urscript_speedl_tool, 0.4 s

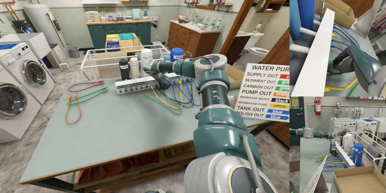R 134 483 611, 0 99 16, 100 0 -3, 2, tips 15 35 126, 24 51 126, 6 53 127, -10 40 62, -21 39 56. Base. Head -36 43. Camera 1381, 0 68 73, 100 0 0

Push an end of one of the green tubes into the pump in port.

speedl(in_tool([0.005, 0.005, 0.001, 0.00, 0.00, 0.00]), a=5)
rq_move(255)
set_thumb([-0.001, -0.017, 0.007])
set_index([0.004, 0.009, 0.003])
set_middle([0.001, 0.006, 0.002])
set_ring([-0.002, 0.002, 0.000])
set_little([-0.001, 0.003, -0.003])
set_base([0.000, 0.000, 0.000])
set_head([0.00, 0.00])
